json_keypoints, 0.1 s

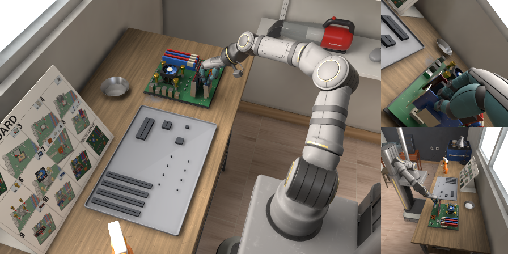R 418 -394 86, 8 0 -100, 100 2 8, 0, tips 13 37 103, 20 45 105, 5 44 105. Base. Camera 208 522 926, 18 -63 -76, -95 -31 3
{"arm": {"points": [408.5, -393.4, 206.0, 408.2, -394.1, 85.6, 428.1, -393.6, 87.2], "thumb": [13.4, 37.3, 103.4], "index": [20.1, 44.5, 105.4], "middle": [5.3, 44.1, 104.8]}, "base": [0.0, 0.0, 0.000]}

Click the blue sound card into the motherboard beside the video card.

{"arm": {"points": [398.2, -396.9, 202.8, 406.7, -395.2, 82.7, 426.5, -394.2, 85.8], "thumb": [20.3, 78.4, 70.4], "index": [13.6, 20.3, 90.3], "middle": [3.3, 23.0, 89.4]}, "base": [0.0, -0.1, 0.000]}
